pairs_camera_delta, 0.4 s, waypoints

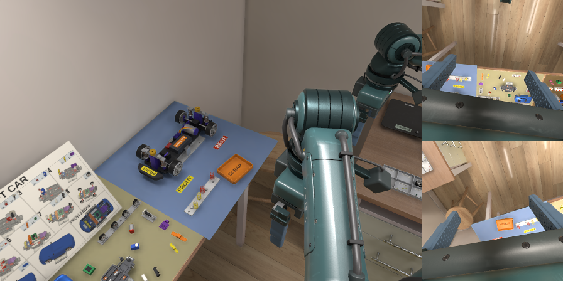R 358 -35 734, 4 71 70, -65 55 -52, 110. L 141 119 514, 4 71 70, -65 55 -52, 110. Base. Camera 938, -4 -71 -70

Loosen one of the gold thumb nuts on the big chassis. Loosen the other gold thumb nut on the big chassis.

R: position x=+0 y=-1 z=-1 | L: position x=+0 y=+0 z=-1 | base forward=+9 left=-2 turn_left=+0.0
